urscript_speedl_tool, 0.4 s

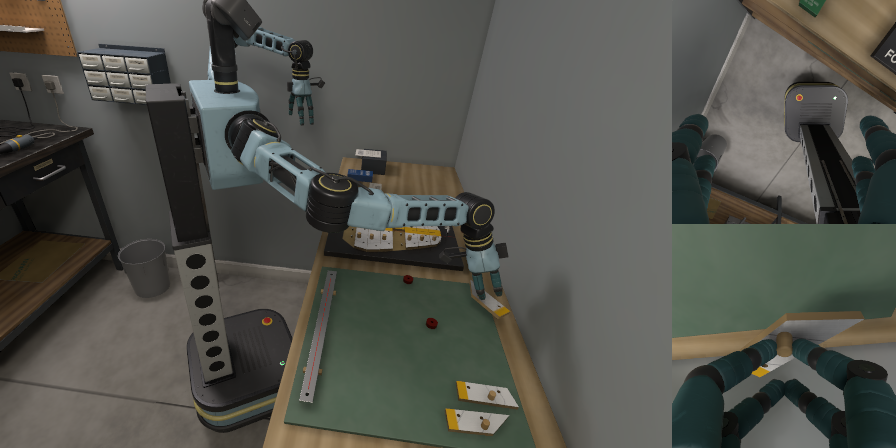R 392 571 634, 39 91 -11, 24 1 97, 9, tips 18 -12 131, 19 13 131, -19 7 130, -19 -6 131. L -112 385 1346, 0 100 0, 41 0 -91, 112, tips 19 66 131, 19 -66 131, -19 -66 131, -19 66 131. Base. Camera 678, 3 54 84, 100 -5 0

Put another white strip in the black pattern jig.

speedl(in_tool([0.038, 0.192, -0.017, -0.67, -0.02, -1.52]), a=5) # right
rq_move(255) # right
set_thumb([0.000, 0.000, 0.000]) # right
set_index([0.000, 0.000, 0.000]) # right
set_middle([0.000, 0.000, 0.000]) # right
set_ring([0.000, 0.000, 0.000]) # right
speedl(in_tool([0.000, 0.000, 0.000, 0.00, 0.00, 0.00]), a=5) # left
rq_move(0) # left
set_thumb([0.000, 0.000, 0.000]) # left
set_index([0.000, 0.000, 0.000]) # left
set_middle([0.000, 0.000, 0.000]) # left
set_ring([0.000, 0.000, 0.000]) # left
set_base([0.000, 0.000, 0.000])
